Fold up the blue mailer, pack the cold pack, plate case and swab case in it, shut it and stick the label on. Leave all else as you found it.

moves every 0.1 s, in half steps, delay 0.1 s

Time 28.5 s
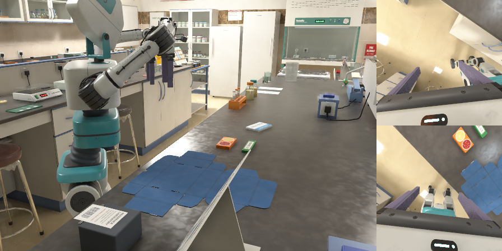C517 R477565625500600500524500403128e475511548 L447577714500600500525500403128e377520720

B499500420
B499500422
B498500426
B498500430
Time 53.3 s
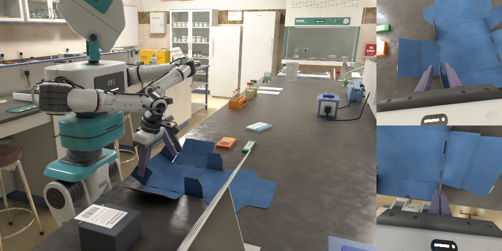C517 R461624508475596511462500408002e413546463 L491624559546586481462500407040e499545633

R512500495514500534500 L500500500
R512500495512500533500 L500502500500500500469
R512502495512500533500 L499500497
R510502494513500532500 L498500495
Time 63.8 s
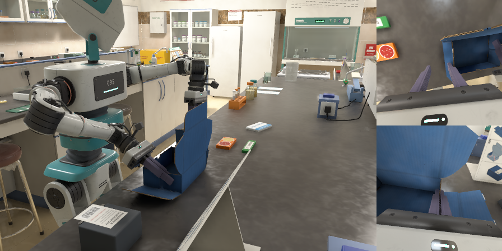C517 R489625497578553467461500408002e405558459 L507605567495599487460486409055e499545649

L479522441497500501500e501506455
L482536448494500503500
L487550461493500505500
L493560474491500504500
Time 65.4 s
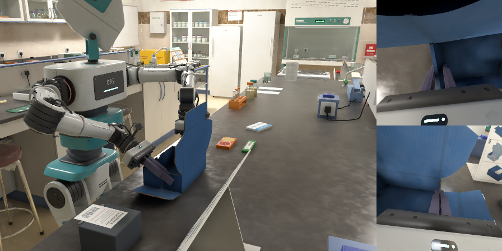C517 R489625497578553467461500408002e406557459 L501630553499600498459498409019e499553628

L504506505503500499494
L504502500502500501486
hold
L504502500
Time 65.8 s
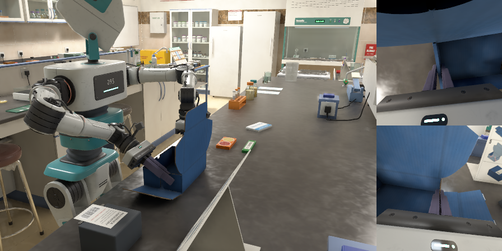C517 R489626497578553468461500408002e406557459 L501630554500600499460499409015e499553629

L503502499500500500500
hold
hold
R503502499500500500500
hold
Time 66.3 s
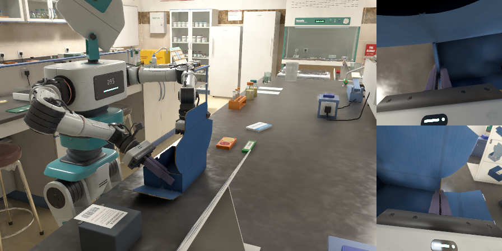C517 R489626497578553468462500408002e406557459 L501630554500600500460500409009e499553628

hold
hold
hold
R499518497502500505500 L501504498
R498532495503500508500
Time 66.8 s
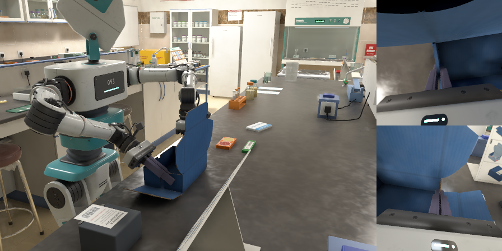C517 R489626497578554468462500408002e405557459 L502630554500600500459500409008e499553629

R496536495504500509500 L499506497
hold
hold
L501506498502502501508
hold
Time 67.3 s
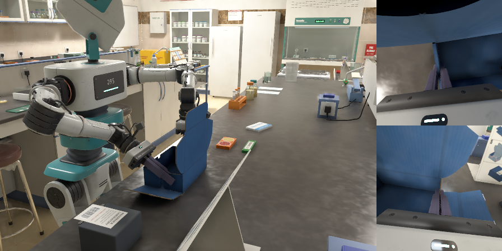C517 R490626497578553468462500407002e405558458 L502630554500600500460500408008e499553628

L501510498
L501516498
L501520498
L501524498499500502508
L501528498
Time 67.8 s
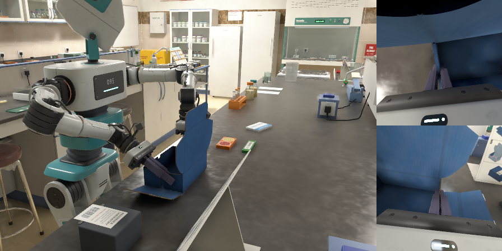C517 R490626497578553468462500407002e405558458 L502631554501600500460500409010e499554628

L499528497
L501524498502502501508
hold
hold
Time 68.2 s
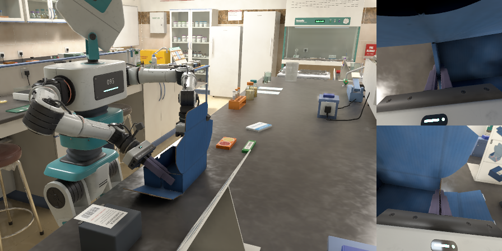C517 R490626497578553468462500407002e405558458 L502633554501600500460500409010e499555628

hold
R499520497502500505500
R501506498500500500514e505498503
R501504498
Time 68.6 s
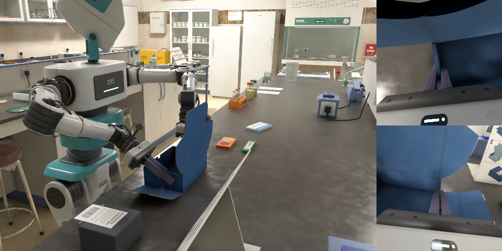C517 R489626497579553468463500407002e405558458 L502634554500600500460500409010e499555628

hold
hold
hold
hold
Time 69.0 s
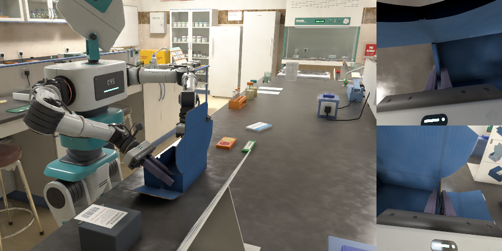C517 R489626497578553468462500407016e405557459 L502634554500600500459500409009e499555628

R500500500501500503510
R491490500506502514500
R482476500511502526500
R477472501514502533500
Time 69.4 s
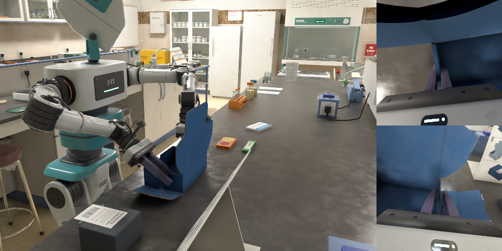C517 R489625497576558469462500408026e404555458 L502634554500600500459500409010e499555628

R476474503515502535500
R477474501515502535500e485446503
R478474500515502535500
R477476497515502535500
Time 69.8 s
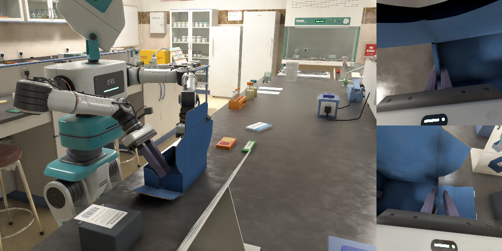C517 R483618497556580476460500408026e400544458 L502634554500600500459500409009e499555628

R477478492515502535490
R473476479515502535500
R466476462515500535500
R460480438515500535500
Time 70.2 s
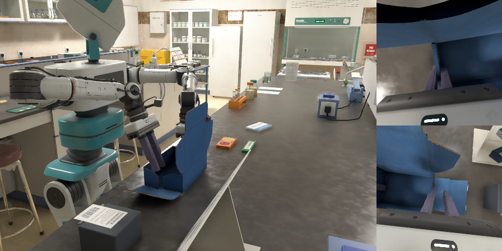C517 R477612494533593486459500409026e397538458 L502634554500600500459500409009e499555628

R459486419514500533500
R459498411516500526500e464512490
R458508408518500521500e464518490
R460516409518498517500e466520491
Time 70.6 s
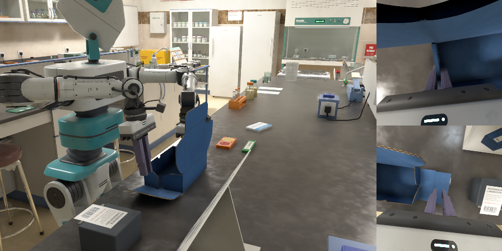C517 R468609477512599498459503409016e389539456 L502634554500600500459500409009e499555628

R463520415516498513500e476518494
R478514448510500507500
R491504482
R501500498
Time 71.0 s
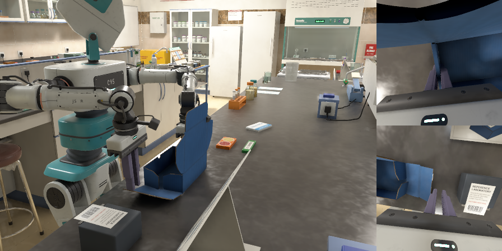C517 R461612462504599509459510409016e384543455 L502634554500600500459500409010e499555628

R503500499497500501500
R503502499
hold
hold
